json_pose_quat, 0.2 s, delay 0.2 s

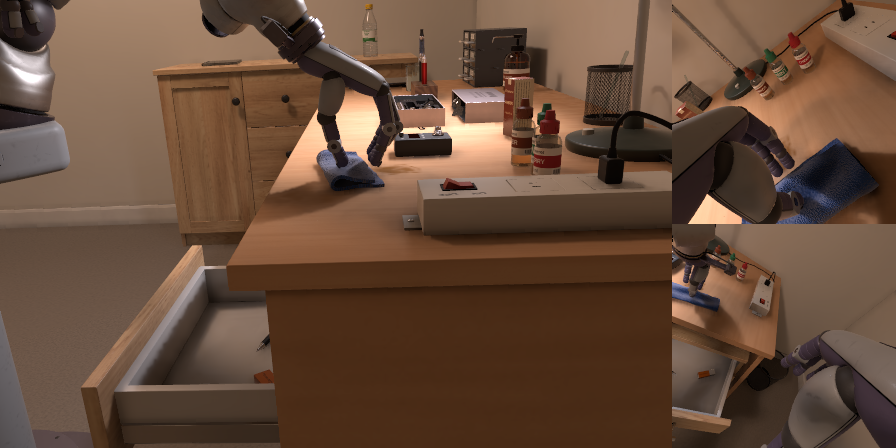R 477 137 960, 0 0 -100, 80 60 0, 106, tips 16 -12 136, 28 115 137, 5 116 138, -18 116 134. L 500 544 776, 0 0 -100, -44 -90 0, 27, tips 16 -30 137, 24 -73 138, 6 -73 138, -14 -74 134. Camera 1140 126 942, -81 48 -32, 52 85 -5
{"right": {"position": [0.477, 0.137, 0.960], "rotation": [0.000, -0.445, -0.896, 0.000], "gripper": 0.106, "thumb": [0.016, -0.012, 0.136], "index": [0.028, 0.115, 0.137], "middle": [0.005, 0.116, 0.138], "ring": [-0.018, 0.116, 0.134]}, "left": {"position": [0.500, 0.544, 0.776], "rotation": [0.002, 0.974, -0.224, 0.000], "gripper": 0.027, "thumb": [0.016, -0.030, 0.137], "index": [0.024, -0.073, 0.138], "middle": [0.006, -0.073, 0.138], "ring": [-0.014, -0.074, 0.134]}}

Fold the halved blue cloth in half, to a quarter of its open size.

{"left": {"position": [0.500, 0.545, 0.805], "rotation": [0.056, 0.969, -0.240, -0.013], "gripper": 0.038, "thumb": [0.016, -0.024, 0.137], "index": [0.025, -0.079, 0.138], "middle": [0.005, -0.079, 0.138], "ring": [-0.014, -0.080, 0.134]}}
